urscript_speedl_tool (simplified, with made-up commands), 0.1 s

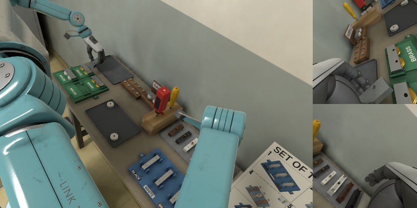R 230 443 288, 0 100 0, 74 0 67, 96, tips 15 -12 123, 21 106 124, 4 106 125. L -222 637 895, 0 100 0, -95 0 32, 18, tips 14 -27 124, 23 -60 126, 6 -61 126. Base. Camera 706, 12 71 70, 99 -17 0

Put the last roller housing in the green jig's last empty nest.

right: speedl(in_tool([0.000, 0.000, 0.000, 0.00, 0.00, 0.00]), a=5)
right: rq_move(0)
right: set_thumb([0.000, 0.000, 0.000])
right: set_index([0.000, 0.000, 0.000])
right: set_middle([0.000, 0.000, 0.000])
left: speedl(in_tool([0.138, -0.042, 0.001, -0.07, -0.03, 1.68]), a=5)
left: rq_move(245)
left: set_thumb([0.000, 0.000, 0.000])
left: set_index([0.000, 0.000, 0.000])
left: set_middle([0.000, 0.000, 0.000])
set_base([0.000, 0.000, 0.00])
